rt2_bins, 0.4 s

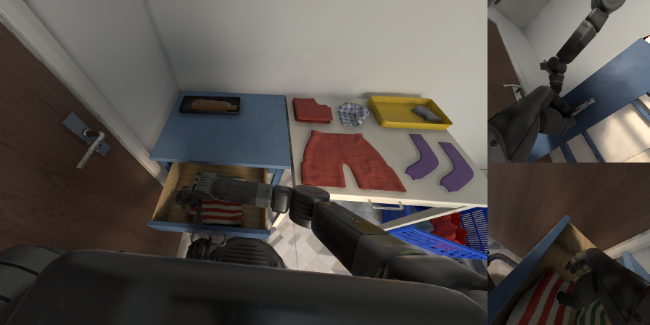R 277 247 704, 5 0 -100, -4 100 0, 47, tips 15 16 124, 21 78 125, 4 77 125, -13 78 122, -28 79 110. L 152 152 689, 89 1 -45, -45 1 -89, 0, tips 15 -41 124, 21 -50 126, 4 -46 123, -13 -49 123, -27 -54 108. Base. Head 5 55. Camera 79 8 1374, 54 5 -84, 9 -100 0

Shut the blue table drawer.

0 128 127 157 128 128 128 130 128 128 128 128 128 128 128 128 128 128 128 128 128 128 128 128 128 128 128 128 128 255 128 128 128 128 128 128 128 129 128 128 128 128 128 128 128 128 128 128 128 128
